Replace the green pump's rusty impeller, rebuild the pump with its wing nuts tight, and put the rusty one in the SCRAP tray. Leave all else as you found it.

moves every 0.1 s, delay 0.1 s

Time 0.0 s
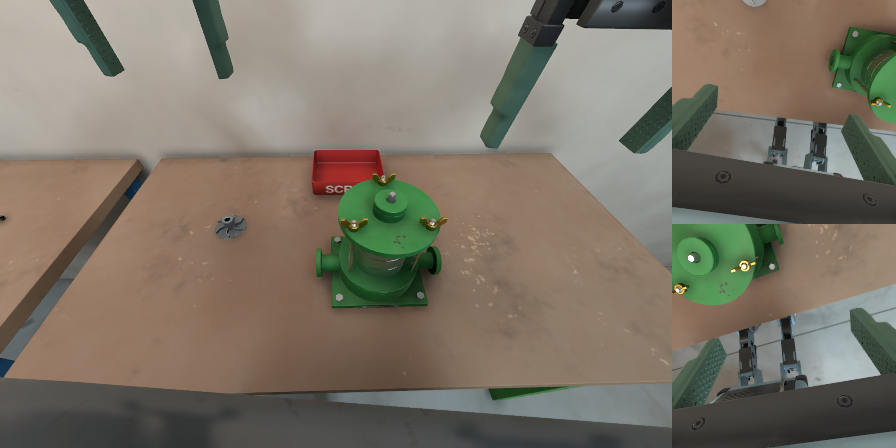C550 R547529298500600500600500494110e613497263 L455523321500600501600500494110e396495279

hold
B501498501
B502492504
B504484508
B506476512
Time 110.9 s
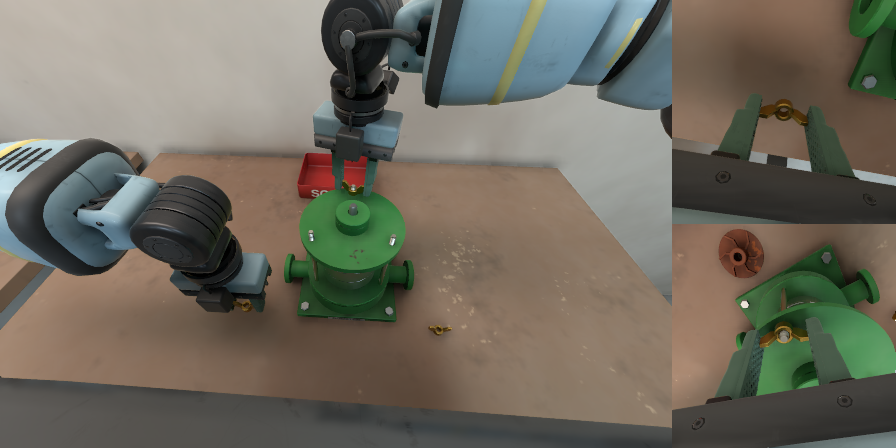C550 R506571329500600500593500463039e574513292 L461601290500600500600500495039e385535288

hold
hold
R500502501500510501500
R500502501500518501500
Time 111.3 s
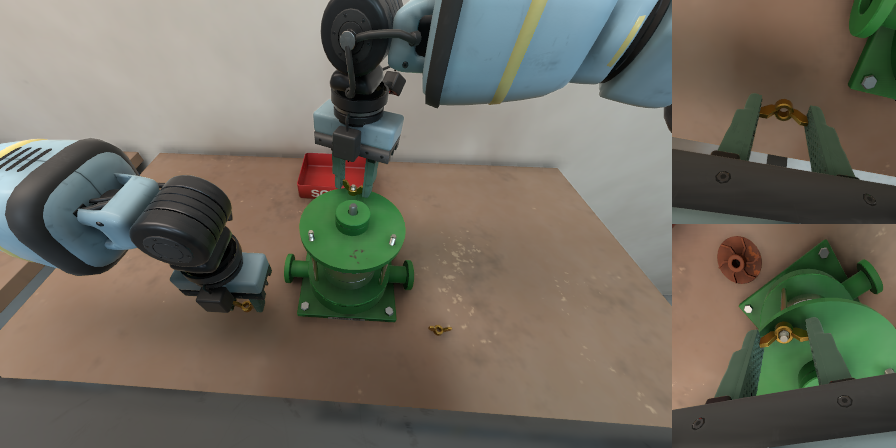C550 R506571329500600500589500454039e574512292 L461601290500600500600500495039e385535288

R500502501500514500500
R500502501500506500500
hold
hold
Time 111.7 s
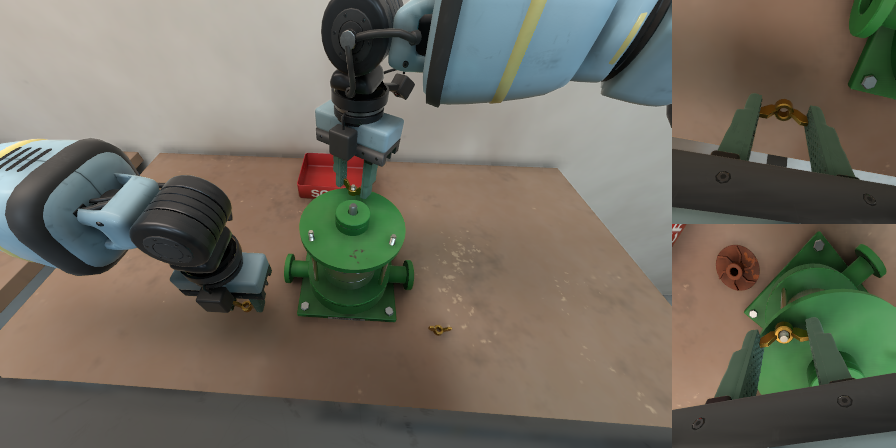C550 R506571329500600500581500441039e574512292 L461601290500600500600500495039e385535288

R500501501500501500513
hold
R500500501
R500498500
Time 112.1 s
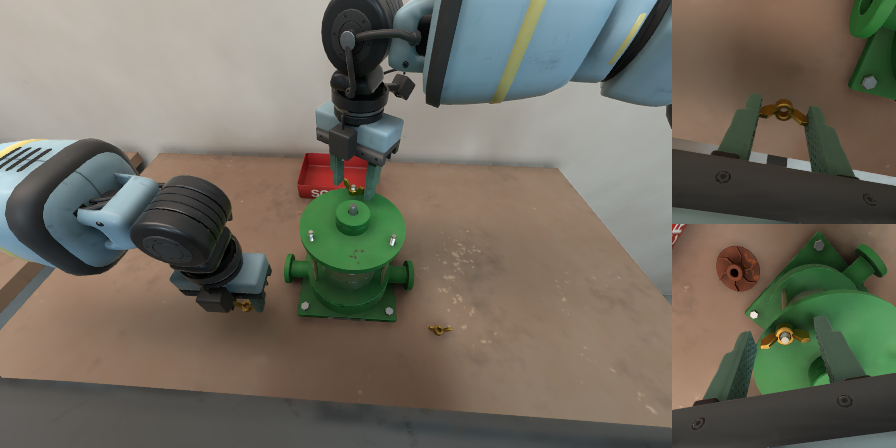C550 R506571329500600500580500440052e574512291 L461601290500600500600500495039e385535288

R500492499e500493497
R501486499 L500499500
R502481498501499500500 L501494501
R505478496500497500510 L503486502
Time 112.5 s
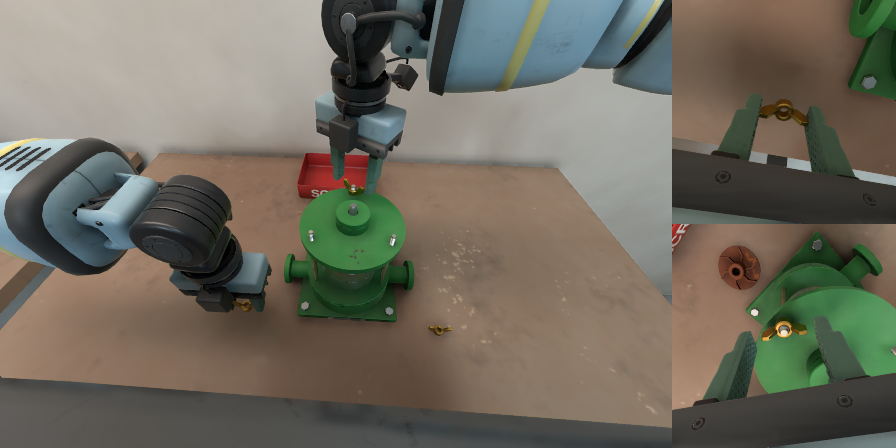C550 R506567328500600500580500440052e573509291 L461600290500600500600500495039e385535288

R509483494500496500500 L507473503e505482502
R513491491500495500500 L511462505e510475504
R523497483500493500500 L515456507
R532499476500491500500e536496488 L519454509
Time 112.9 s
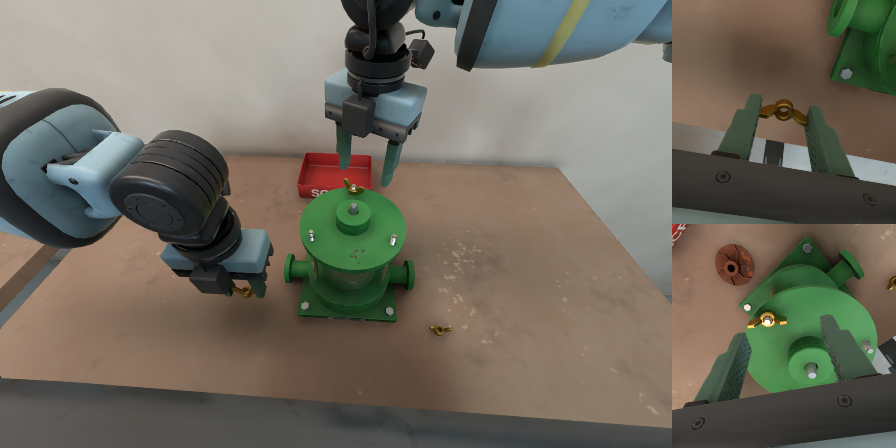C550 R510560325500600500584500446062e578506288 L465587292500600500600500495039e387528288

R538502471500490500500e543497484 L524454512
R540507469499490500500e545502482 L528457513
R540512468499490500500e545507480 L532462515
R539515467499489500500e544510478 L535468517
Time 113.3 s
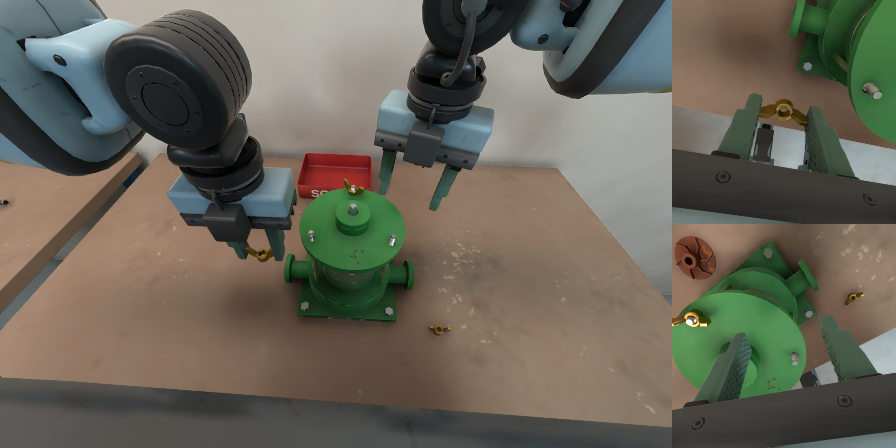C550 R529563311500600501592501461062e600507280 L477566298500600500600500494039e400515293

R537518467499489500500 L533478516
R536522468500490499500 L529488514
R531527470500490499500 L519500509
R526531472499490500500 L509507505500501500500
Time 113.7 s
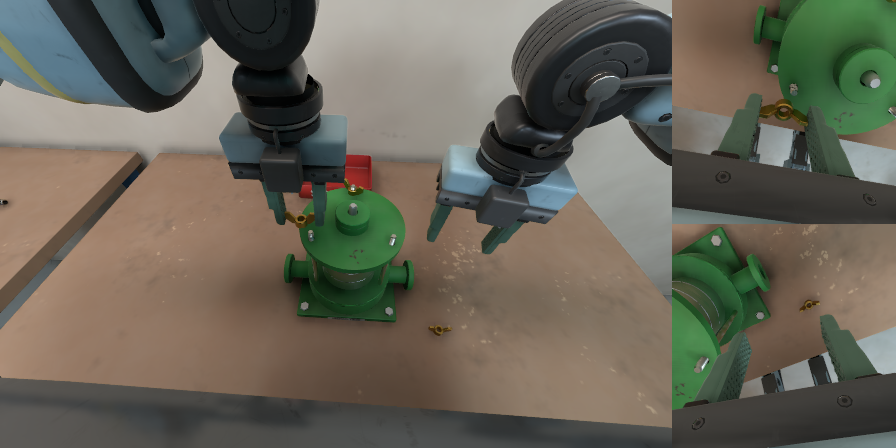C550 R543571299500600501597500474062e613511272 L489560303500600500600500494039e411512296

R520535475499491500500e521519485 L503506502
R513538479500493500500e514516490
R506539484500494500500
R500540487499494500500
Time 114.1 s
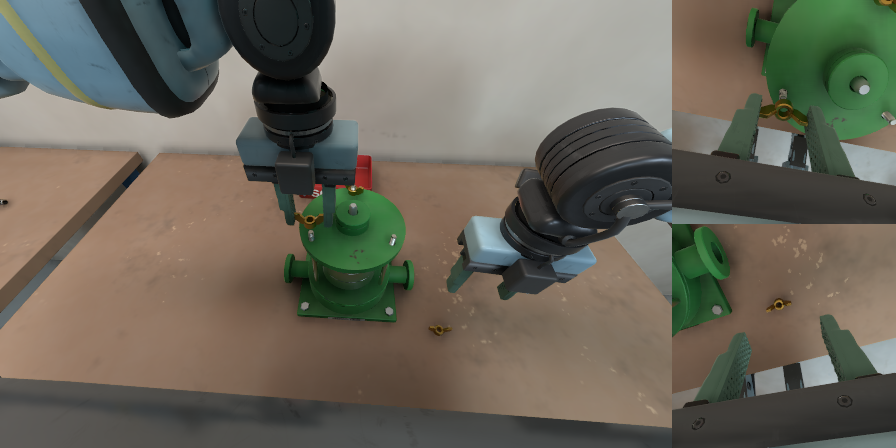C550 R550586289500600500599500486062e623520266 L490561304500600500600500494039e413513297

R493541492500495500500
R489539496500496500500
R490529498
R493517500
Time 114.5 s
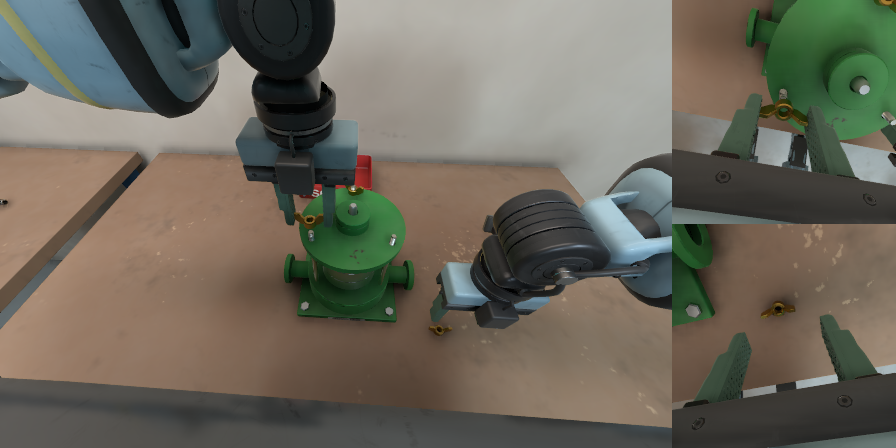C550 R548603285500600500600500493062e622529270 L490561304500600500600500494039e414513297

R496507500e495500505
hold
R500500500
hold
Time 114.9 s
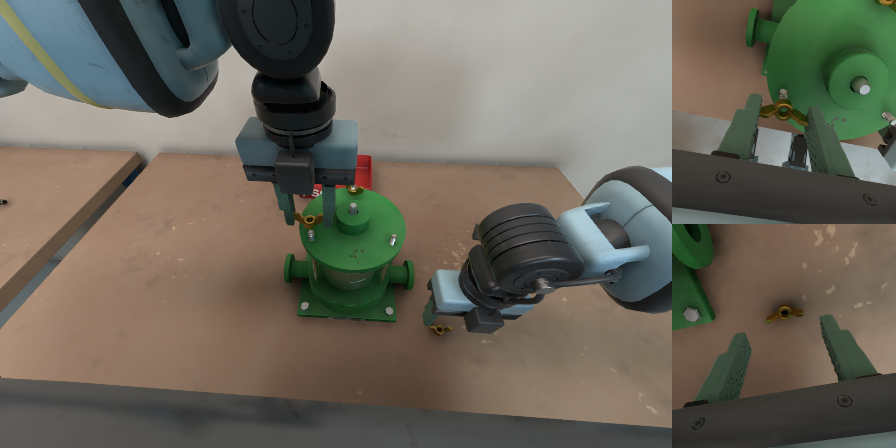C550 R546606285500600500600500493062e620530273 L490561304500600500600500494039e414513297

L500501500
L500505500
L500509500
L500512500
L500512500
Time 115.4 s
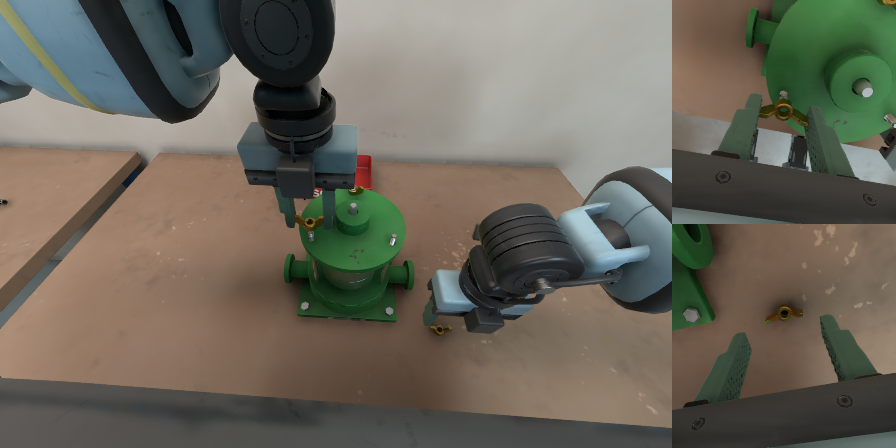C550 R546606285500600500600500493062e620530273 L490563304500600500600500494039e413514297

L500512500
L500510500
L500506500
L500503500
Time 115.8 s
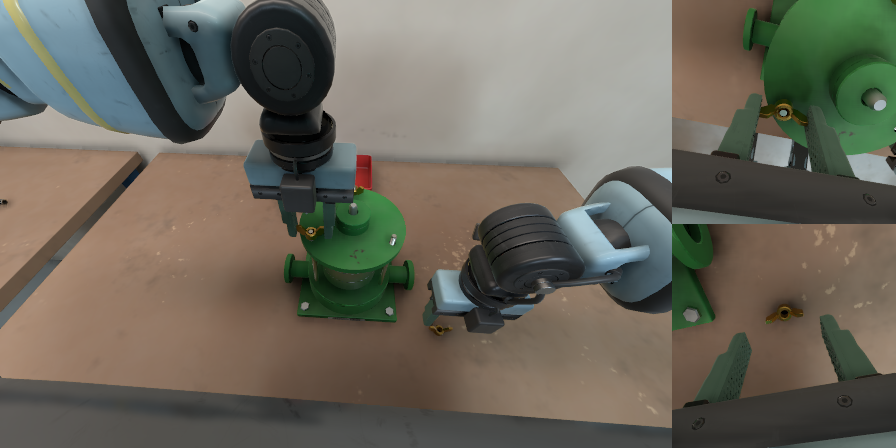C550 R546606285500600500600500493062e620530273 L490568304500600500600500494039e413516298

hold
hold
R500508501500499500492 L500502500500500500513
R500517501 L500501500
R500521501 L501499500
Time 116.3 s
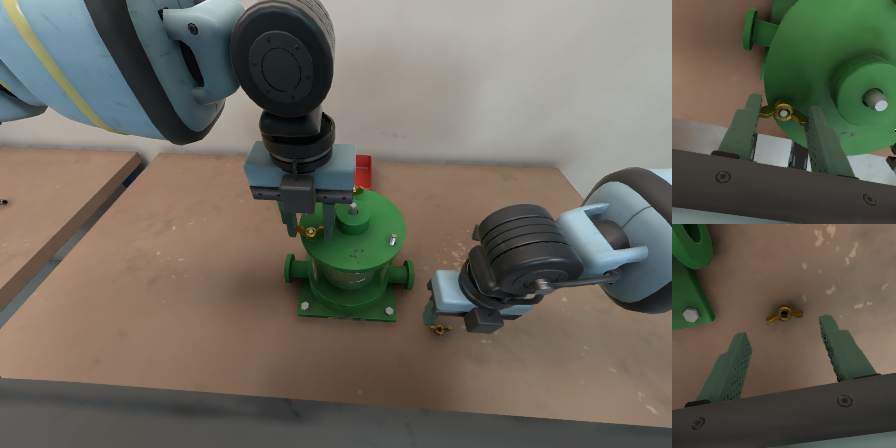C550 R546609285500600500600500494054e620532273 L490568304500600500600500494051e413516298

R500520500 L500497501
R500518500 L499496508
R500514500500500500470 L497497515
R500509500 L491498512
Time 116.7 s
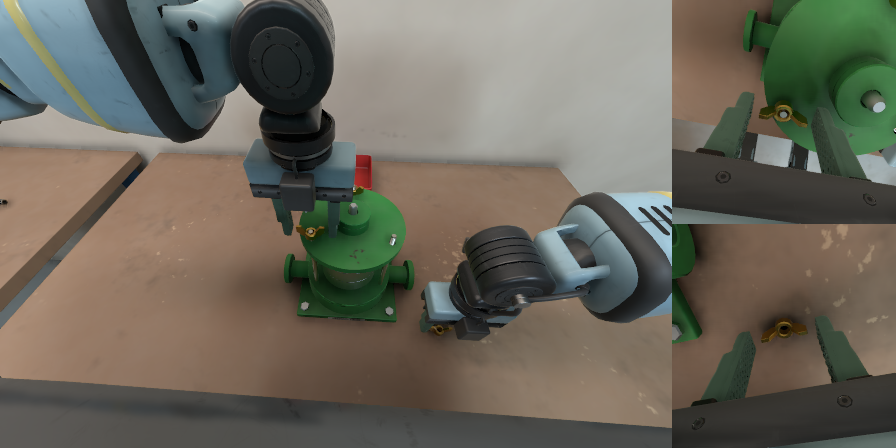C550 R546617285500600500600500494048e619537275 L490567306500600500600500494052e413517298

L486499503e488496495
R500503500 L491499486500498500500e490494495
L498499474
R500500500 L492500473500498500500
